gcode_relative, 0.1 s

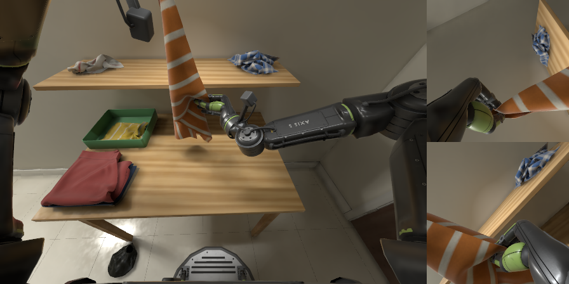R 526 46 366, 39 92 0, 92 -39 1, 0, tips 15 38 125, 22 48 125, 4 48 126, -13 47 122, -28 49 109. L 519 99 639, 90 36 -25, -42 88 -24, 0, tips 13 -38 123, 19 -48 125, 4 -46 125, -13 -47 121, -28 -49 110. Base. Head 0 46. Camera 104 0 605, 69 0 -72, 0 -100 0

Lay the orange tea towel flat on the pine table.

T1 G91 G1 X0.3 Y-7.5 Z1.9 A0.0 B0.0 C1.3 S0.0
T2 G91 G1 X0.5 Y1.8 Z-0.2 A-1.1 B2.0 C0.4 S0.0
